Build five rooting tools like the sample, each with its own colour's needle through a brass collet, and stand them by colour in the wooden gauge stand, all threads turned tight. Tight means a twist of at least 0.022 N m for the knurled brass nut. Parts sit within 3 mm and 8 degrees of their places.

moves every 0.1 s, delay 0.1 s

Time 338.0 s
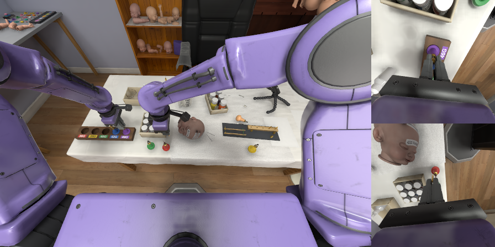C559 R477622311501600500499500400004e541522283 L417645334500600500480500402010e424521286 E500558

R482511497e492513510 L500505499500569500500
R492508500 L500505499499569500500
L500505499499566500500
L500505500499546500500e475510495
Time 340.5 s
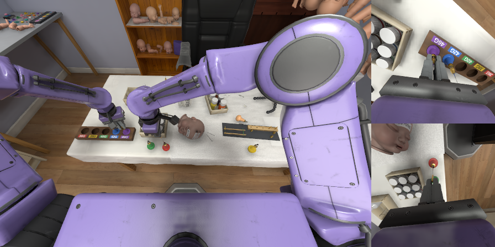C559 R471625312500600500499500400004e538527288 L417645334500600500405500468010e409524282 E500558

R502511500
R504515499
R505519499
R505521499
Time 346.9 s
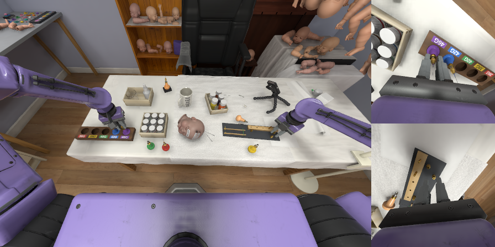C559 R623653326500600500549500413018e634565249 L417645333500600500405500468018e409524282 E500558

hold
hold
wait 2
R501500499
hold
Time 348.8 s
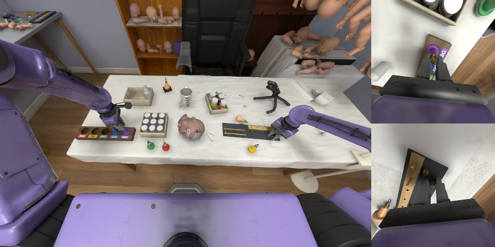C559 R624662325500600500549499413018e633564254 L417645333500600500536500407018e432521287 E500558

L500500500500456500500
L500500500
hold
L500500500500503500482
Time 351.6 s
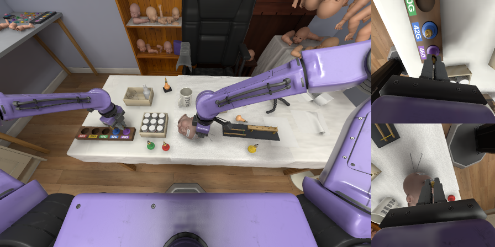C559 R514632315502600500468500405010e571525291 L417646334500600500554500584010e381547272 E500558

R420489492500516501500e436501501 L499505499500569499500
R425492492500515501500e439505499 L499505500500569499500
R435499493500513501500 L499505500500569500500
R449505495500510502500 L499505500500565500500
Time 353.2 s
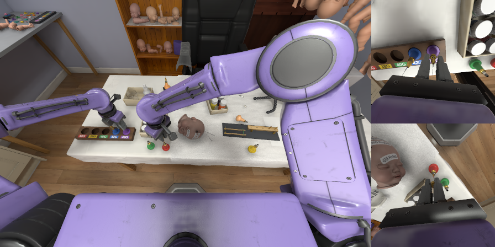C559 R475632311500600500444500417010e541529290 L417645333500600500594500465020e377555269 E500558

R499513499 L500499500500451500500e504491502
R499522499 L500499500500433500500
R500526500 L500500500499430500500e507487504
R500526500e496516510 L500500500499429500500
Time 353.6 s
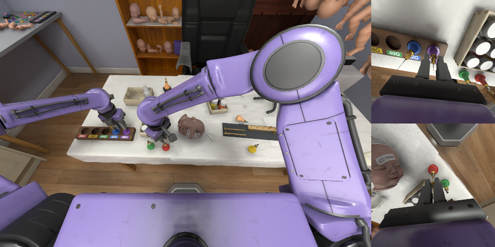C559 R475637310500600500444500417010e539532292 L417645333500600500598500522020e379551270 E500558

R500521500e500518513 L500500500500429500500
R500514500 L501500500500429501500
R501508500500501500510 L501500500500430501500e515479508
R501504500500501500506 L500500499499429500500
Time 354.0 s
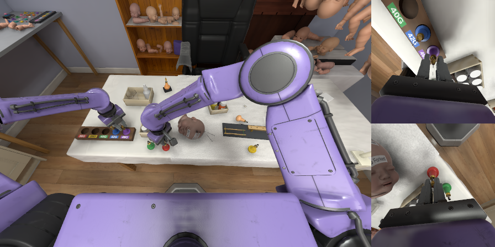C559 R475644310500600500444500417010e539537295 L417645333500600500545500589020e383544272 E500558

L499500499500429500500
L499499500500429500500e521477509
L500499500500434500500
L501499500500454500500
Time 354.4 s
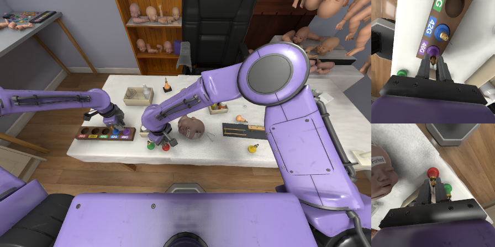C559 R475645310500600500443500418016e539537295 L417645333500600500460500592020e390536275 E500558

L501500500500477500500
L500500500
hold
hold
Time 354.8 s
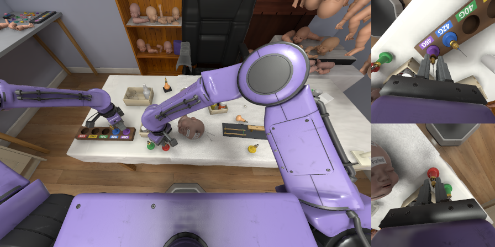C559 R475645310500600500443500418016e538537295 L417645333500600500435500576020e393534276 E500558

R500502500500487500500 L500500500499476500500
R500504500500475500500 L501500500499455500500e518487507
R500505500500466500500 L501500500500458500500
R500505501500467500500 L501499500500478500500
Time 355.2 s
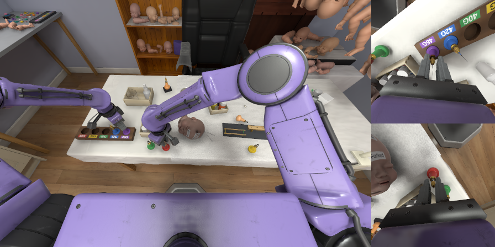C559 R475645311500600500454500411016e539538296 L417645333500600500418500558020e396531278 E500558

R500503503500477500500
R500502504
R500501504500497500500
R501500502500496500500 L500501500500504500480
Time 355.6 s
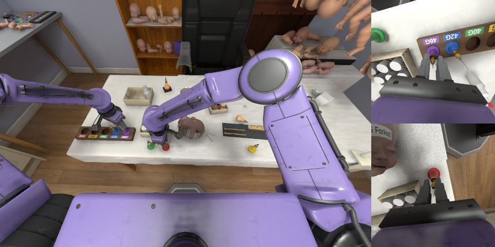C559 R475647312501600500484500401016e542542299 L417645333500600500409500541020e398530278 E500558

R500500498500476500500e509509507 L500501500500524500500
R500500495500458500500 L500502500500548500500
R499500496500462500500 L500503500500564500500
R499500499500479500500 L500504500501566500500e474524491
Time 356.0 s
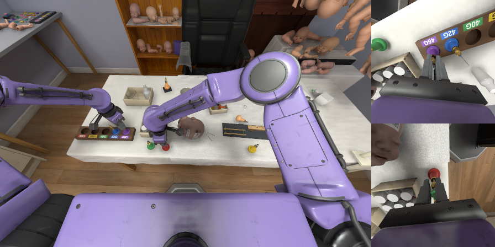C559 R475647311500600500508500400016e543545301 L417645333500600500422500563010e394532277 E500558

R500500500 L500504500500547500500
hold
hold
hold
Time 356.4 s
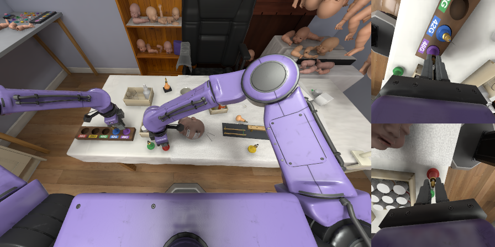C559 R475647311500600500526500404016e545546302 L417645334500600500472500596010e388538275 E500558

hold
hold
hold
R499500501
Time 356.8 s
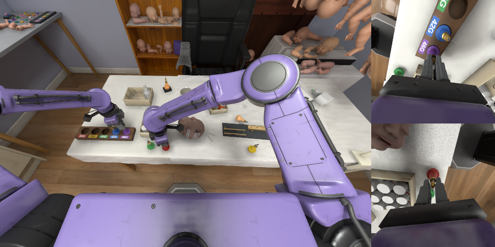C559 R475647311500600500526500403016e545546302 L417645334500600500473500596010e388538275 E500558

L500504499500500500500
hold
hold
hold
R500500501500491500500 L500505500499524499500
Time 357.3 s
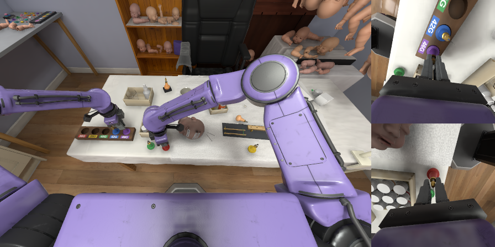C559 R475647311500600500526500403016e544546302 L417645334500600500473500596010e388538275 E500558

R500500501500487500484 L500506500499548500500
R500501501500506500500e500500500 L499507499500566500500e481525493
R499502500500534500500 L499507499500570500500e481526492
R499502500500555500500 L499507499500572499500e483526493
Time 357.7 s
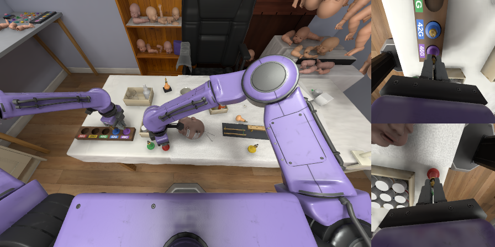C559 R475647311500600500520500402010e544546302 L417645334500600501539499592010e382545273 E500558

R499503500500562500500 L499507499499572500500e487521494
R499504501499564500500 L499507499499572500500e489520495
R500504501499564500500e489491491 L499507499499571500500e491519496
R500504501500564500500e494497495 L499507499499571500500e492518496
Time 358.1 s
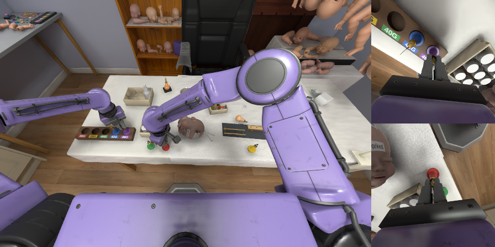C558 R475647311500600500446500416010e538540297 L417646334500600501596500528010e378552271 E500558

R500504501500564500500e498500499 L499507499499567500500
R500504501500563500500e499502500 L499507500500547500500
R500504501499564500500e500503502 L499506500500524500500
R499504501499564500500e499501500
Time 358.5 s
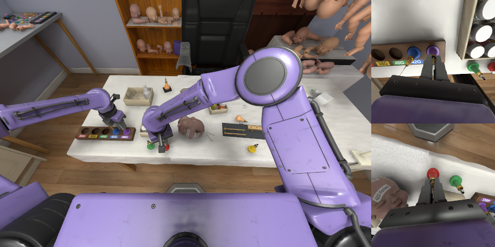C559 R475647311500600500402500479010e538539297 L417645334500600501594500467010e376555270 E500558

R499504501500564500500e499502501 L499506500499502500510
R499504501500564500500e498501500 L499503500
R500504500500564500500e493496495 L499499500
R500504500500564500500e488492490 L500495501
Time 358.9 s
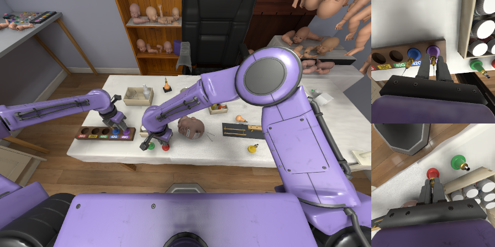C559 R475647311500600500416501554010e538539296 L417646333500600500594500466020e377555269 E500558

R500504500500560500500e488493490
R500504500500542500500e492497494
R500504501500521500500
hold
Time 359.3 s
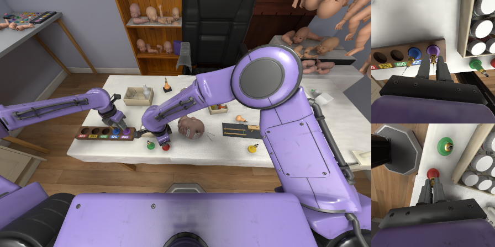C559 R475647311500600500458500591010e535536293 L417645333500600500594500466020e377555269 E500558

R500504500500501500510 L500500500
R500504500500500500508
R500501500
R500492500
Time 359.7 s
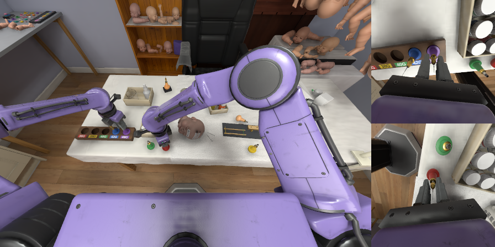C559 R475648311501600500458501591018e535537293 L417645333500600500594500466020e377555269 E500558

R501482500
R503468501500499501500
R509458502500498501496e525479496
R522458506499494503500
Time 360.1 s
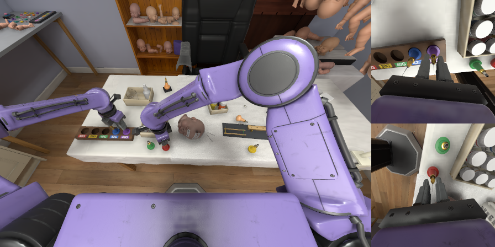C559 R476640311500600500458500591014e537534292 L417645333500600500594500466020e377555269 E500558

R537465510497490504500
R554480515496485506500
R566492518494482507500e580505511
R574500519493480508500e586517510
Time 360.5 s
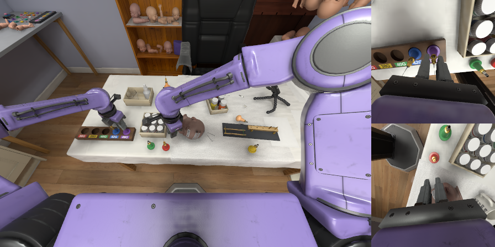C559 R489629315494600497446500584014e555527292 L417645333500600500594500466020e377555269 E500558

R576503519493480507500e586525504
R577504518493480507500e580529497
R577505517492480506500e571531491
R576508517491480506500e560532489
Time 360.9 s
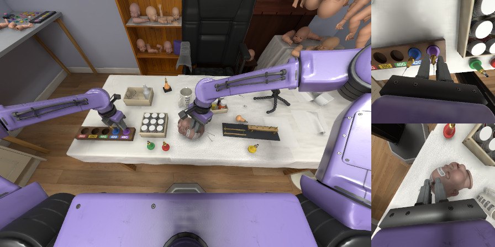C559 R519629322486598484425500566014e591537293 L417645333500600500594500466020e376555269 E500558

R576513518491480505500e549532488
R575518518491480505500e539532490
R575522518491480504500e529531493
R575524517491480503500e521529496
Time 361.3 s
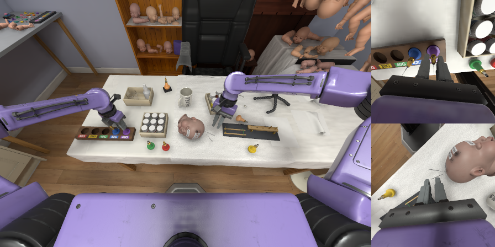C559 R546634328484594470411499546014e607548289 L417645333500600500594500466020e376555269 E500558

R576525517491480503500e513527500
R575525517491480502500e506526504
R573526516491481502500e500527509
R563529514492484501500
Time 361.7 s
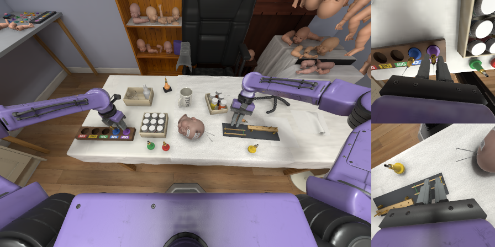C559 R572643334489590457403499523014e610558289 L417645333500600500594500466020e376555269 E500558

R550531511493487500500
R531529507496491499500
R517523504498495499500
R507514501
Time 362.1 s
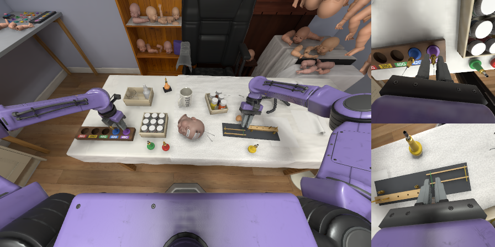C559 R585653337494586450401500511014e608565293 L417645333500600500594500466020e376555269 E500558

hold
hold
hold
hold
hold
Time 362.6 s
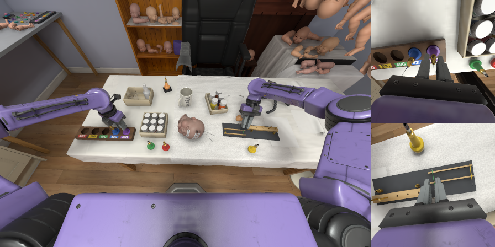C559 R586654337495587450401500511014e607566293 L417645333500600500594500466020e377555269 E500558

hold
R500506501
R499512502
R499518501
R500518501
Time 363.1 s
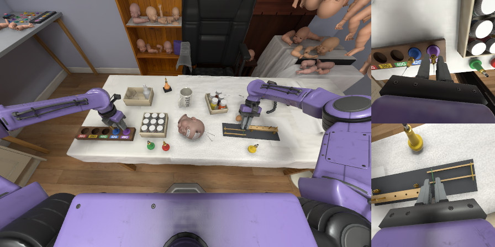C559 R586657338495587450401500511014e607567294 L417645333500600500594500466020e377555269 E500558

R500513500
hold
hold
R500500500500500500486
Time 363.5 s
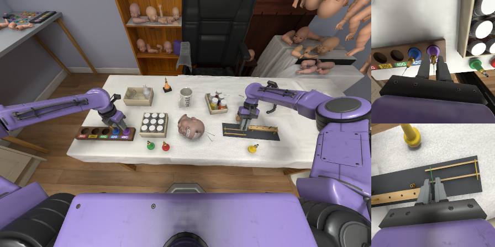C559 R586661338495586450401500511014e605570295 L417645333500600500594500466020e376555269 E500558

hold
hold
hold
hold
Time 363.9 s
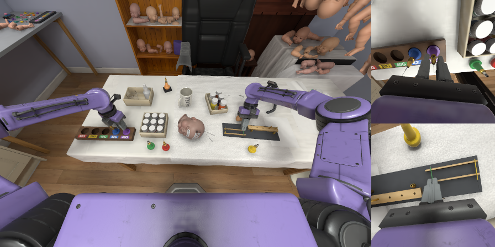C559 R586661338495586450401500511000e605570296 L417645333500600500594500466020e377555269 E500558

hold
R500499500 L500499500
R500493500e504498496 L500492500
R499485499502500500500 L500482500
R496476499507500499500 L503466499500497500500
R492471498513499499500 L508455497500493500503
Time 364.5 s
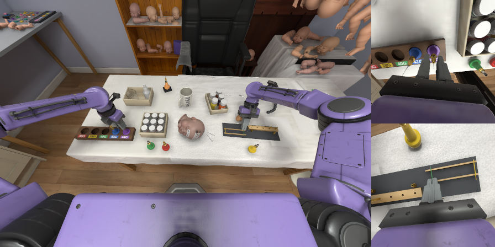C559 R586658337495587451401500511000e608566293 L417641333500600500594500466020e376554266 E500558

R485473497522495498500 L520457492500481500500
R477477495529489499500e533479462 L534467486500468500500
R467481492531477501500e531487462 L550483480500453500500
R458483488527465504500e523496471 L561494477500443500500
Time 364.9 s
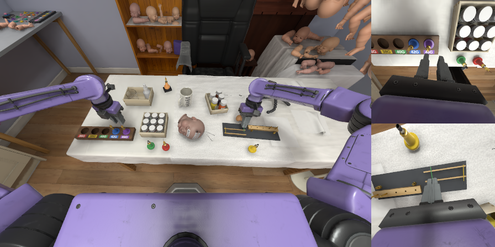C559 R580649337500597477400500503000e618559281 L426627330500600500600500492023e379545266 E500558

R450484482518452505500e511498485 L566502475499437500500
R444483477510444504500e500497499 L568505474499435499500
R441482474505439503500e492495509 L568505474500434499500
R441482473503438504500e490496512 L567505474500435499500
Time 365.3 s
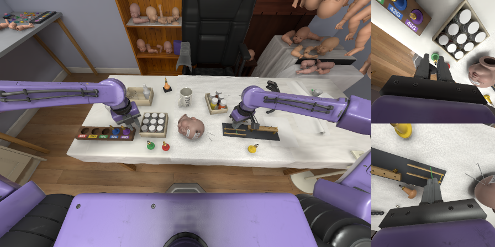C559 R562643330501600500416500446000e620557279 L449628321500600500577500564023e396529275 E500558

R443483474505441509500e495503507 L563506475500440499500
R446485476507447517500e505511497 L556509478500448499500
R450486479508457528500e518522483 L542509484500462499500
R453486481507467538500e524530473 L527509490500475499500
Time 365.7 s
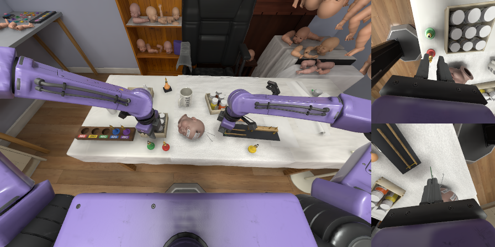C559 R541637321486599503471499404000e620560279 L470630312499600500517500599023e420518280 E500558

R455485483506479545500e526534466 L514505496500487499500
R457484484504488547500e523534466
R462483487502495545500
R468484489500499540500
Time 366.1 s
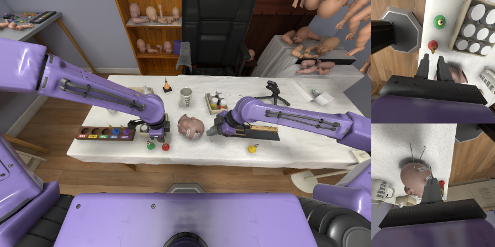C559 R525631315438578500499500400000e628571268 L475632311500600500500500600023e425517281 E500558

R477488494500501530500
R485493497500502521500
R493497499
R497499500499501505500
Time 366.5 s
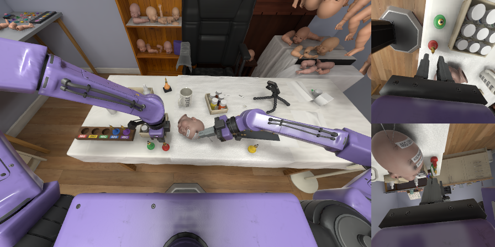C559 R517627312415552501499500400000e630577264 L475632311500600500501500600023e425517281 E500558

hold
R500500500
hold
hold
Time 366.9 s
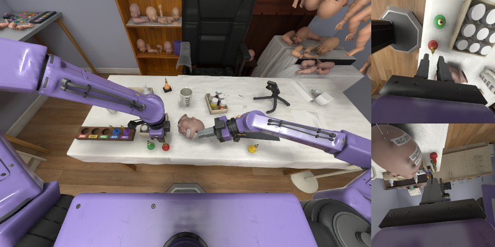C559 R517627312414550501499499400000e630577264 L475632311500600500501500600023e425517281 E500558

hold
R500500499
hold
R500500499
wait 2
L500509500
L500518499
L500529499
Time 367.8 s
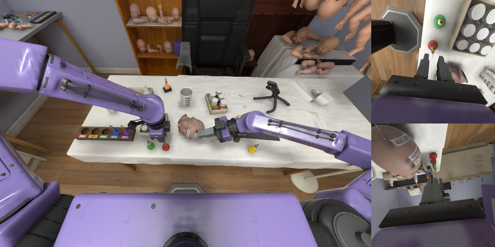C559 R517627312414550501499499400000e630577264 L475633311500600500501500600023e425517281 E500558

L500534499e515515519
L500531500e514515518
L500523500e511511513
L500512500e507505507
